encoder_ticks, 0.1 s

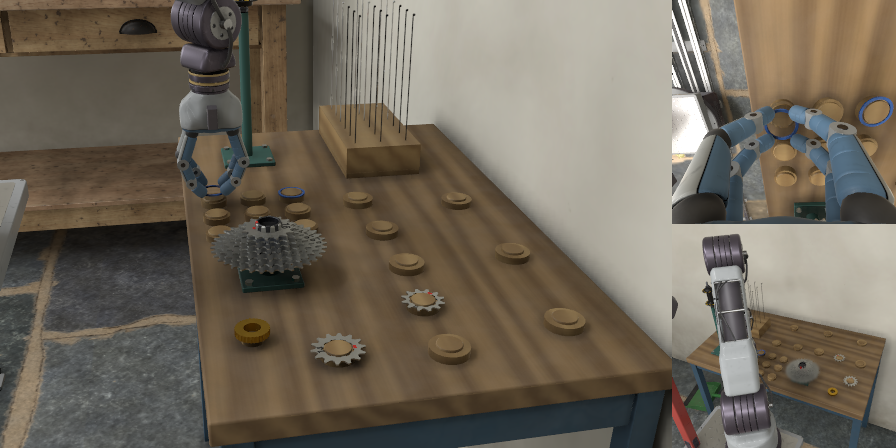R joints -34 32 125 0 24 35, 677 248 40, 0 0 -100, 100 -3 0, 15, tips 19 -17 146, 18 14 147, -18 15 146, -18 -20 147. Torso joints 320. Base. Camera 598 -937 519, 20 88 -42, 98 -22 1
1662,2410,3467,2051,2316,2449,15,19,-17,146,18,14,147,-18,15,146,-18,-20,147,320,0,0,2048

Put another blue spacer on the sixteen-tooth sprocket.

1719,2373,3494,2074,2320,2370,0,19,-16,146,18,5,144,-18,13,145,-18,-13,145,320,0,0,2048
